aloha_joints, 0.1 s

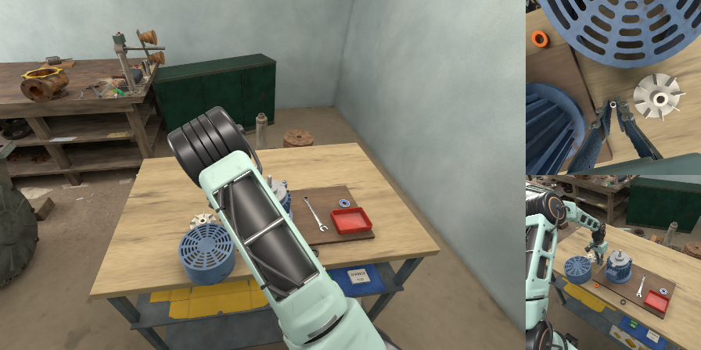R joints -34 56 -23 82 26 48 3, 575 188 20, 0 -1 -100, 1 100 -1, 12. Torso joints 384. Base. Head -7 40. Camera 4 125 710, 76 -9 -65, -11 -99 0
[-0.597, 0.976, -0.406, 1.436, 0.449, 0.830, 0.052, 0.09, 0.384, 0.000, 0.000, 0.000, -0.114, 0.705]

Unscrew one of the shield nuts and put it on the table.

[-0.596, 0.979, -0.405, 1.435, 0.450, 0.827, 0.051, 0.20, 0.384, 0.000, 0.000, 0.000, -0.113, 0.704]
